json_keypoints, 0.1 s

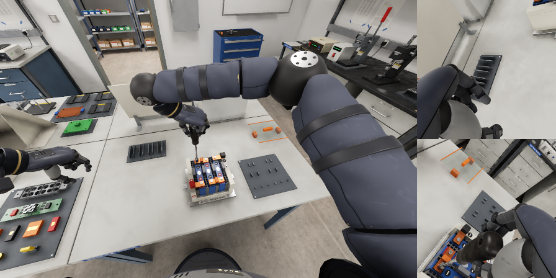R 498 27 305, 2 1 -100, 28 -96 0, 22, tips 15 29 124, 25 69 125, 6 62 125, -10 43 56, -22 41 51. L 389 402 242, 0 0 -100, -82 57 0, 19, tips 15 -23 125, 16 -70 125, 6 -43 74, -10 -40 66, -21 -39 59. Base. Camera 128 -2 676, 67 -4 -74, -5 -100 0
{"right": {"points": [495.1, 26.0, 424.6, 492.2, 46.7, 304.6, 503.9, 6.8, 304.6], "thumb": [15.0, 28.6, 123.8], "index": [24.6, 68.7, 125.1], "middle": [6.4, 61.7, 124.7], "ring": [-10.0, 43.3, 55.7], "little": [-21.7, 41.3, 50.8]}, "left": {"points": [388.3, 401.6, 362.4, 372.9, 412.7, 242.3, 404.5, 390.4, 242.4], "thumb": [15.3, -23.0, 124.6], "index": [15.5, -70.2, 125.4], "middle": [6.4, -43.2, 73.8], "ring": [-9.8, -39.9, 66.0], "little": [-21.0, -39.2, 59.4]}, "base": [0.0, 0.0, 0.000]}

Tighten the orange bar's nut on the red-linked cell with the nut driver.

{"right": {"points": [495.4, 29.2, 424.4, 499.0, 42.0, 304.5, 497.8, 15.9, 304.5], "thumb": [18.3, 48.7, 117.0], "index": [21.6, 51.9, 119.9], "middle": [6.8, 59.9, 124.3], "ring": [-10.3, 42.7, 55.8], "little": [-21.3, 41.3, 50.8]}, "left": {"points": [389.3, 400.6, 362.7, 373.8, 411.7, 242.7, 405.4, 389.5, 242.7], "thumb": [15.7, -23.3, 124.6], "index": [15.4, -69.9, 125.4], "middle": [6.4, -43.7, 73.9], "ring": [-9.9, -39.8, 66.0], "little": [-20.7, -39.2, 59.4]}, "base": [0.2, 0.0, 0.000]}
